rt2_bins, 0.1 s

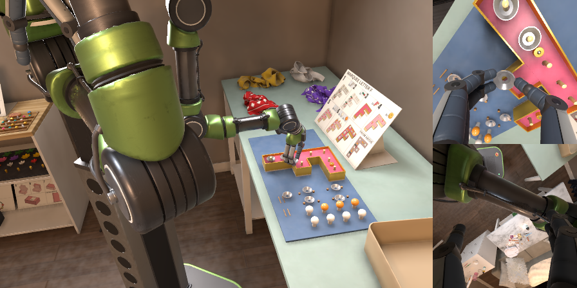R 234 -343 1600, 0 0 -100, 100 0 0, 126, tips 0 -75 146, 12 74 147, -12 74 147. L 333 465 888, 0 -3 -100, 25 97 -3, 28, tips 0 23 145, 12 -21 147, -12 -21 146. Base. Camera 624 -626 1736, -42 71 -56, 89 45 -9

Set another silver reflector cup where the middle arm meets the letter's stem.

0 128 128 128 128 128 128 0 128 128 128 128 128 128 128 128 128 127 141 128 128 128 132 229 128 128 128 128 128 128 128 128 128 128 128 128
